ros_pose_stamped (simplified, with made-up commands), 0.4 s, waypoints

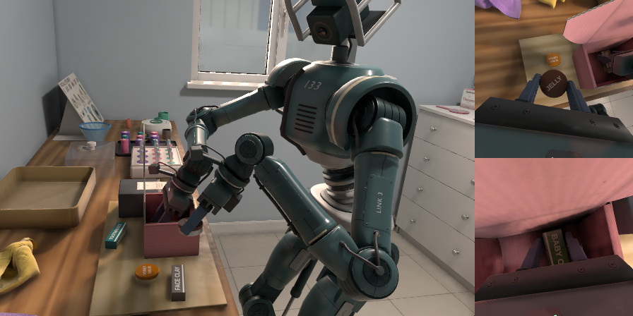R 476 -36 36, 48 -9 -87, -1 -99 10, 45. L 418 196 158, 52 -21 -83, -43 -90 -4, 51. Base. Camera 534 935 545, -25 -92 -31, -97 24 7
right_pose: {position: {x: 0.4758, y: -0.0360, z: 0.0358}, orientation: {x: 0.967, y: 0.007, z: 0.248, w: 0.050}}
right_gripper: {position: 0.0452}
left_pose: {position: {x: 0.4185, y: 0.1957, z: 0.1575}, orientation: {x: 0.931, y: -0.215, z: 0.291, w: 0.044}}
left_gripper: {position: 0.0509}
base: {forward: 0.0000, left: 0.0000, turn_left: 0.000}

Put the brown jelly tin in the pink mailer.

right_pose: {position: {x: 0.4423, y: -0.0442, z: 0.1299}, orientation: {x: 0.967, y: 0.017, z: 0.248, w: 0.045}}
left_pose: {position: {x: 0.4446, y: 0.1203, z: 0.1694}, orientation: {x: 0.950, y: -0.145, z: 0.274, w: 0.048}}
left_gripper: {position: 0.0460}
base: {forward: -0.0001, left: -0.0002, turn_left: 0.000}
